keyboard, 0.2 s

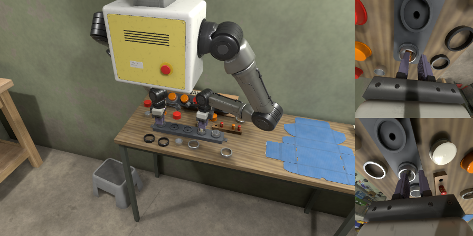R 130 849 1046, -1 100 -2, 40 2 91, 23. L -105 848 1085, 0 100 1, -24 1 -97, 22. Base. Camera 914, -1 61 79, 100 1 0

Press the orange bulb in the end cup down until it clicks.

R> r8 x1 L> r7
